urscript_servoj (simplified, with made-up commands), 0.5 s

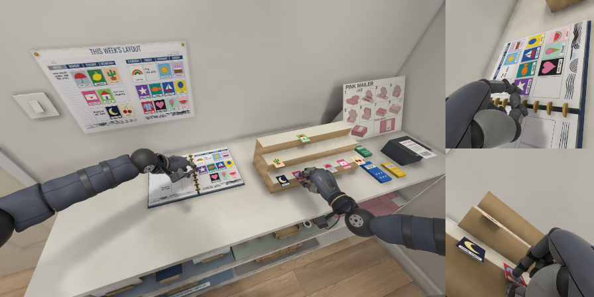R joints 23 84 -70 114 -69 -42 143, 496 -374 76, 70 9 -71, 70 9 71, 2, tips 15 34 124, 16 58 126, 6 44 74, -10 40 66, -21 39 60. L joints 69 36 -86 92 60 -45 19, 586 73 49, 3 -2 -100, -73 68 -3, 0, tips 33 -78 94, 28 -110 121, 6 -41 64, -10 -37 59, -22 -38 54. Torso joints 667. Base. Head -9 42. Camera 132 -13 605, 73 -11 -67, -15 -99 0
right: servoj([0.3980, 1.4738, -1.2247, 1.9914, -1.2003, -0.7355, 2.4907])
right: rq_move(250)
right: set_thumb([0.015, 0.034, 0.124])
right: set_index([0.016, 0.058, 0.126])
right: set_middle([0.006, 0.044, 0.074])
right: set_ring([-0.010, 0.040, 0.066])
right: set_little([-0.021, 0.039, 0.060])
left: servoj([1.1981, 0.6325, -1.4950, 1.6088, 1.0518, -0.7828, 0.3369])
left: rq_move(255)
left: set_thumb([0.033, -0.078, 0.094])
left: set_index([0.028, -0.110, 0.121])
left: set_middle([0.006, -0.041, 0.064])
left: set_ring([-0.010, -0.037, 0.059])
left: set_little([-0.022, -0.038, 0.054])
set_torso([0.667])
set_base([0.000, 0.000, 0.0000])
set_head([-0.1553, 0.7345])

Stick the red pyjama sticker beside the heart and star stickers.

right: servoj([0.3916, 1.4925, -1.2272, 2.0099, -1.2002, -0.7442, 2.4938])
right: rq_move(255)
right: set_thumb([0.015, 0.041, 0.124])
right: set_index([0.016, 0.059, 0.125])
left: servoj([1.1905, 0.6611, -1.4920, 1.6368, 1.0413, -0.7822, 0.3476])
left: set_thumb([0.032, -0.078, 0.095])
left: set_index([0.028, -0.110, 0.122])
left: set_little([-0.022, -0.038, 0.055])
set_base([0.000, 0.000, -0.0001])
